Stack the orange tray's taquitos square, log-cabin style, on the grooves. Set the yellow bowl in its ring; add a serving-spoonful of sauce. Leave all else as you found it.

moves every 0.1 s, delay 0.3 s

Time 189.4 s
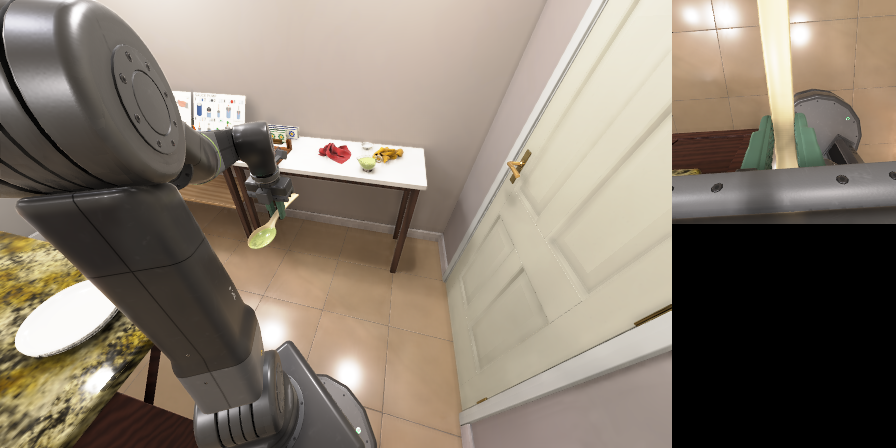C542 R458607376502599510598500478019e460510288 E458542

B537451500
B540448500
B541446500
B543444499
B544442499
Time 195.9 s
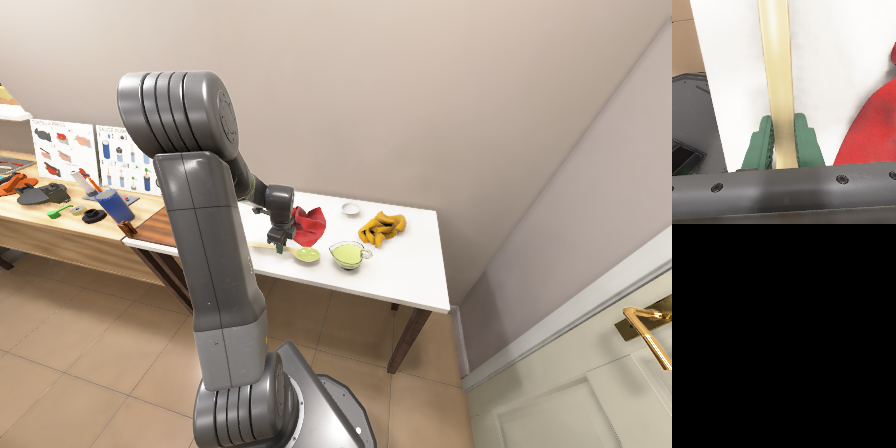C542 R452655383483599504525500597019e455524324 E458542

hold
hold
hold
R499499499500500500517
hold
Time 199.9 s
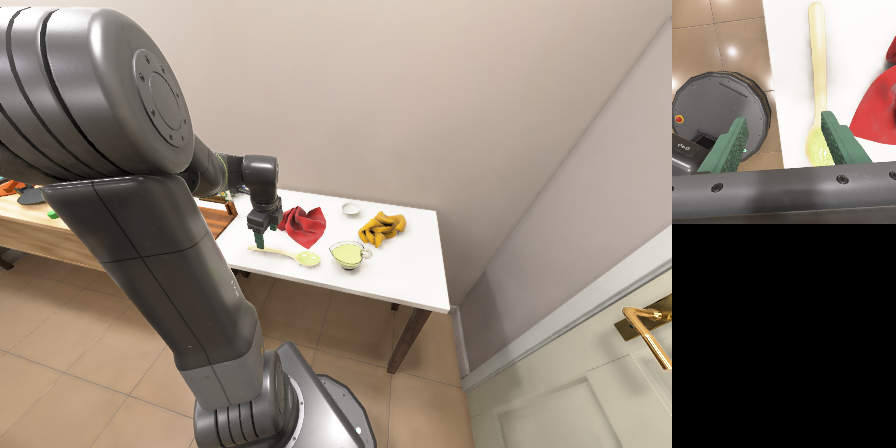C542 R448623368483598504525500597070e459511291 E458542

done
